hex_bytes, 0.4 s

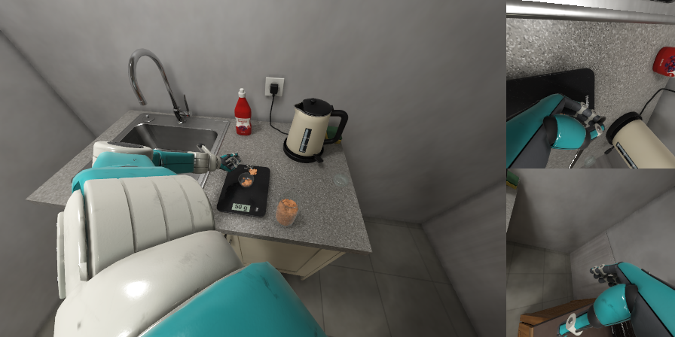R 398 124 -47, 0 100 1, 84 0 54, 63, tips 10 -8 81, 14 69 82, 3 70 83, -8 70 80, -19 69 68. L -63 437 432, 74 0 68, 1 -100 0, 0, tips 11 -26 81, 14 -35 82, 4 -33 83, -8 -31 79, -17 -30 72. Head 54 49. Camera 541, 0 76 65, 100 0 0

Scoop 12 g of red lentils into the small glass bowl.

804803800800800800000800800800800800800800800800800800800800800800A5A6DB7917E18FF9D1FFF800800800800800800800800800800800800800800800800800
